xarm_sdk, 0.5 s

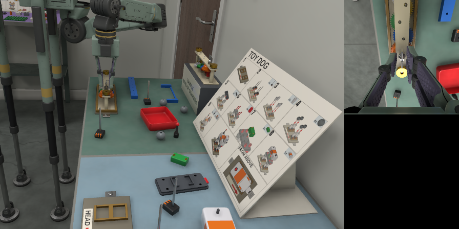R 355 -436 96, 0 1 -100, 100 0 0, 18. Base. Camera 366 -1424 497, 20 86 -46, 98 -17 10
arm.set_servo_cartesian([355.1, -436.1, 95.6, 179.7, -0.3, 90.2])
arm.set_gripper_position(128)
base.move(0.0, 0.0, 0.0)

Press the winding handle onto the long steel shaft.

arm.set_servo_cartesian([354.1, -435.9, 146.8, 179.8, -0.2, 92.4])
arm.set_gripper_position(411)
base.move(-0.1, 0.0, 0.0)
